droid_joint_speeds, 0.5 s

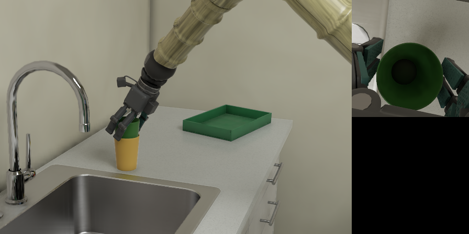R joints 135 -5 -36 98 -111 27 -54, 837 -527 117, 47 -18 -86, -36 -93 0, 89. Torso joints 616. Camera 504 1054 598, 11 -96 -26, -99 -12 3

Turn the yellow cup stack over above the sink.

[-0.01, -0.01, -0.01, 0.00, 0.00, 0.00, 0.02, 0.43, 0.000]
